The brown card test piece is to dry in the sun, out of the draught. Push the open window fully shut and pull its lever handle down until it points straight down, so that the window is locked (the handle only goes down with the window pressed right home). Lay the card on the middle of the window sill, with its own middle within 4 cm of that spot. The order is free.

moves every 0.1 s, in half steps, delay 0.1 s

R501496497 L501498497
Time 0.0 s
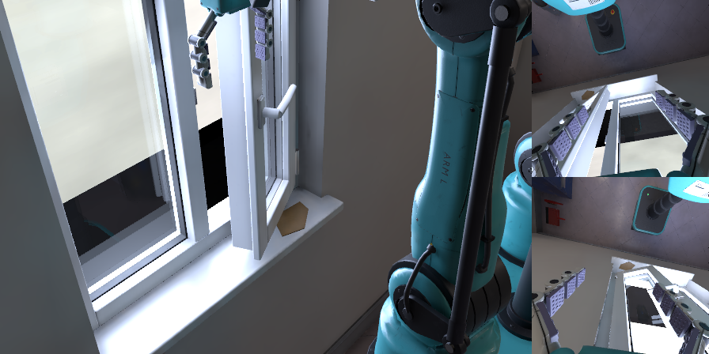C537 R564603546500600500432500427116e609545449 L488604463500600500432500427116e551544376

R500500496 L500500496
R500510496e499514503 L500510496e497514503
R500526496e499530503 L500526496e497530503
R501540497e499546503 L501542497e497544503
R501554497e499550503 L501554497e497550503
R501558497e499552503 L501558497e499550503
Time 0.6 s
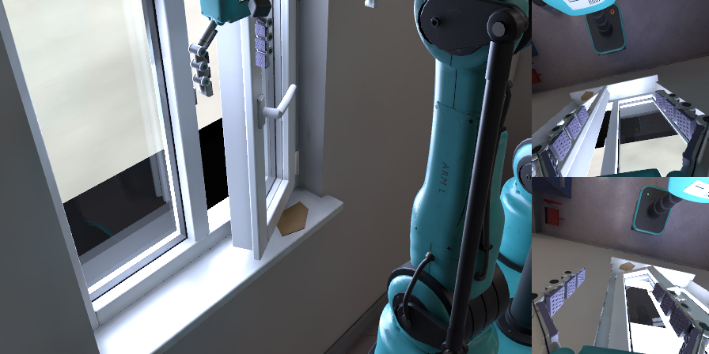C537 R564608546500600500432500427116e609551449 L488610463500600500432500427116e551550376

R500554496e499550503 L501554497e499550503
R500548496e499550503 L500550496e499550503
R500546496e499550503 L500548496e499550503
R501546497e497550503 L500546496e499550503
R501546497e497550503 L501546497e497550503
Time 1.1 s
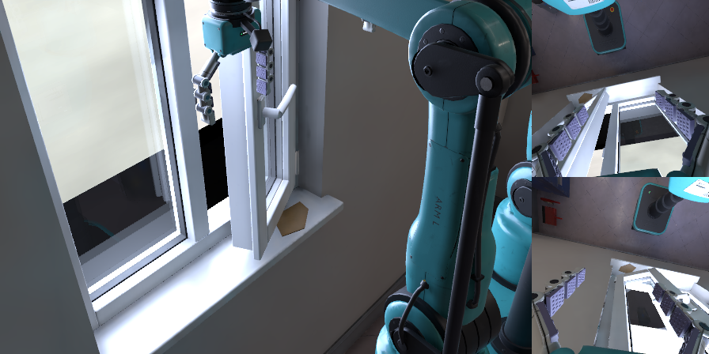C537 R564621546500600500432500427116e609562449 L488623463500600500432500427116e551561376

R501544497e499550503 L501544497e497550503
R501546497e499550503 L501546497e499550503
R500544496e499550503 L501544497e499550503
R500544496e499550503 L501546497e499550503
R500542496e499550503 L501542497e499550503
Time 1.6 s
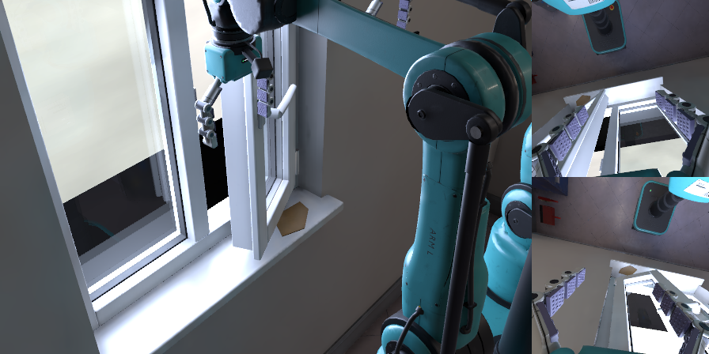C537 R564632546500600500432500427116e609573449 L488633463500600500432500427116e551572376

R501534497e498550505 L500534496e499550503
R501520497e498536505 L500520496e499536503
hold
hold
hold
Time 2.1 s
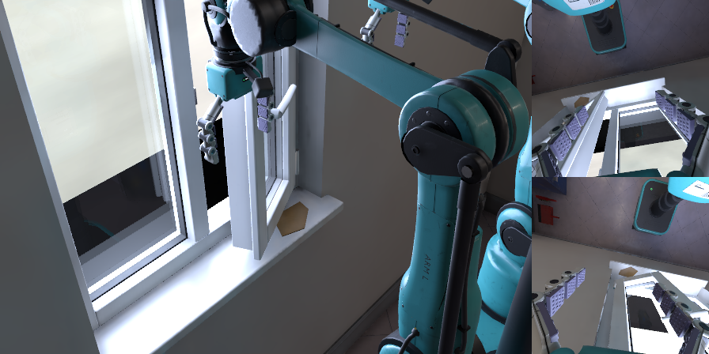C537 R564637546500600500432500427116e609580449 L488639463500600500432500427116e551579376

hold
L502498499
L509500507500506506500
L519500516502512512500
L532502528502520521500
L542502542504526526493
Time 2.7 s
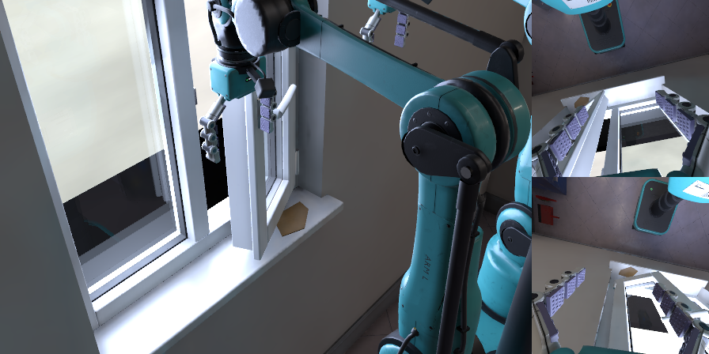C537 R563638546500600500432500427116e609580449 L490640465496600500429497430116e552579375

L554504556502532533500
L564504570504538539485
L570504580504542543500
L571502584505546545491
L571502584505546547500
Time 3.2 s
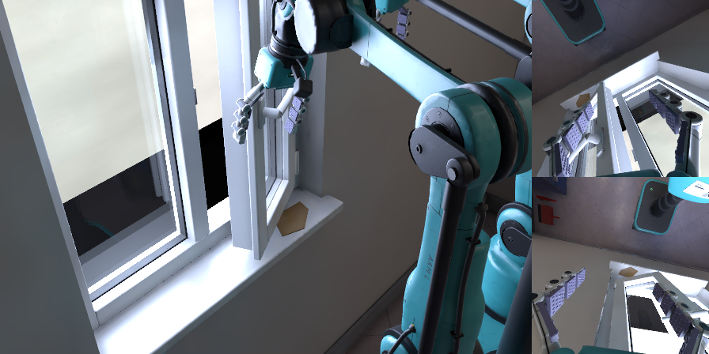C537 R564638546500600500432500427116e609580449 L503641480469595507416476451098e554579373

L569502585507546547490
L565502584507546545500
L560502582505546545490
L555502580505546545500
L550502575505546545493
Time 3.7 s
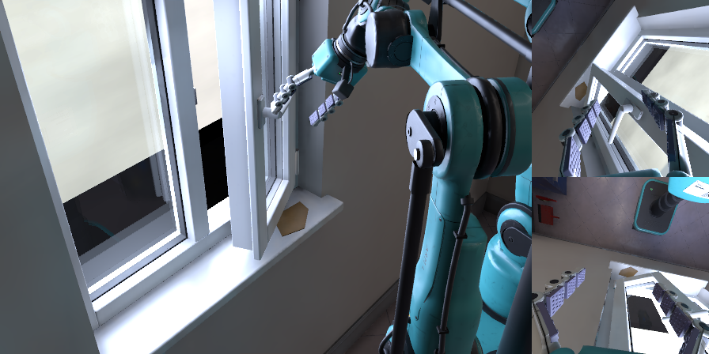C537 R564638546500600500432500427116e609580449 L517642499442578525418446480072e554579378

L542502570505548545500
L534504564505548545495
L524504557505546545500
L514504548506542543500
L506504536504538537500
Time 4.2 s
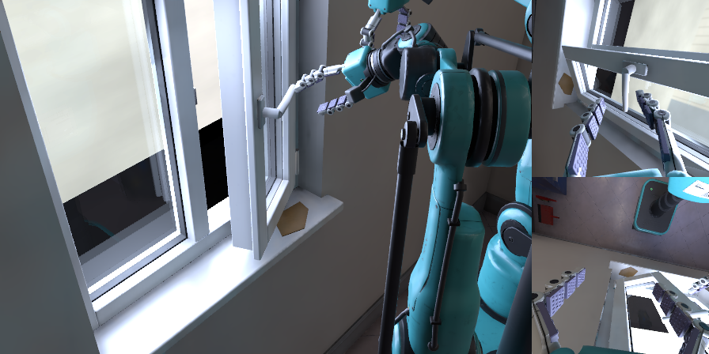C537 R564638546500600500432500427116e609580449 L525644515432554550440420504060e556579382

L499504526503532531500
L495502515502524523500
L495500508502518516500
L496498501502510510500
hold
